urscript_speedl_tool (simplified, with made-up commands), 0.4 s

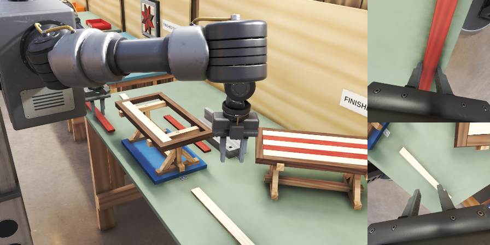R 131 510 795, 0 100 0, 100 0 -1, 38. L -368 690 1421, 0 100 0, -86 0 -50, 29. Base. Camera 714, 0 46 89, 100 -1 0

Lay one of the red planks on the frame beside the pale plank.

right: speedl(in_tool([0.000, 0.000, 0.000, 0.00, 0.00, 0.00]), a=5)
right: rq_move(167)
left: speedl(in_tool([0.026, -0.012, -0.148, 0.00, 0.00, 0.00]), a=5)
left: rq_move(255)
set_base([0.000, 0.000, 0.000])
